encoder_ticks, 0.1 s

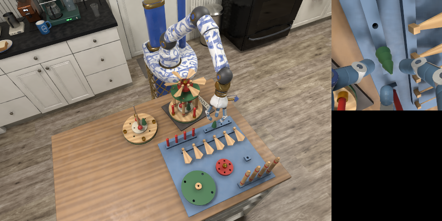R joints -28 41 -28 87 8 45 45, 625 33 98, 20 -19 -96, 70 -65 28, 36, tips 0 -26 147, 22 13 147, -23 13 147. Torso joints 572. Base. Camera 1164 -388 1033, -59 17 -79, 37 92 -8
1731,2511,1728,3042,2136,2561,2566,36,0,-26,147,22,13,147,-23,13,147,572,0,0,2048

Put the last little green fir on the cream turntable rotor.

1736,2525,1736,3054,2140,2535,2560,36,0,-26,147,22,13,147,-23,13,147,572,0,0,2048
